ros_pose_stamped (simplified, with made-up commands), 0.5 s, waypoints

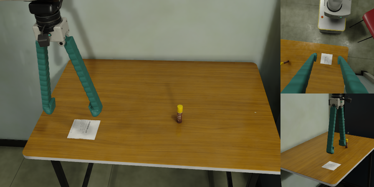R 710 -43 149, 0 0 -100, 4 100 0, 130. Camera 17 -357 808, 76 10 -65, 8 -100 -5
pose: {position: {x: 0.7102, y: -0.0431, z: 0.1485}, orientation: {x: 0.018, y: 1.000, z: 0.001, w: 0.001}}
gripper: {position: 0.1300}

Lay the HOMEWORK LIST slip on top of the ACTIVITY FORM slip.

finished: true
